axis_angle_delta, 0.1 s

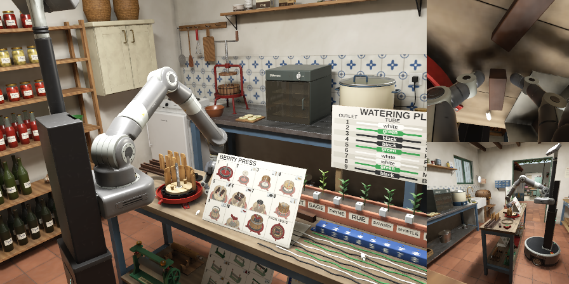R 567 160 29, -15 -7 -99, 44 -90 0, 41, tips 0 -34 176, 30 125 157, 0 30 178, -30 124 157. Base. Camera -309 -1169 799, 53 79 -30, 82 -57 -8

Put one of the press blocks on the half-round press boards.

position: 0.0 0.0 0.0; gripper: 3.3; thumb: 0.0 0.4 0.0; index: 0.0 0.0 0.1; middle: 0.0 -0.5 0.0
base: 0.0 0.0 0.0
